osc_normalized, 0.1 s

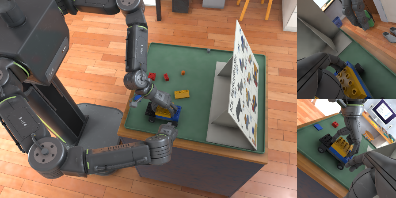R 587 -194 120, 0 1 -100, 3 100 1, 76, tips 12 -5 104, 20 84 105, 5 83 105, -9 34 55, -18 32 50. L 551 -54 70, 1 0 -100, -100 4 -1, 61, tips 13 -3 104, 20 -78 105, 5 -77 104, -9 -36 47, -19 -35 42. Base. Camera 691 -512 958, -21 48 -85, 97 24 -10

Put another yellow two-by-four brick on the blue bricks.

[0.000, 0.000, 0.000, 0.000, 0.000, 0.000, -0.87, 0.000, 0.000, 0.000, 0.000, 0.000, 0.000, 0.000, 0.000, 0.000, 0.000, 0.000, 0.000, 0.000, 0.000, 0.000, 0.000, 0.000, 0.000, 0.000, 0.000, 0.000, -0.62, -0.001, 0.010, 0.000, 0.000, 0.000, 0.000, 0.000, -0.007, -0.001, 0.000, 0.000, 0.000, 0.000, 0.000, 0.000, 0.000, 0.000, 0.000]
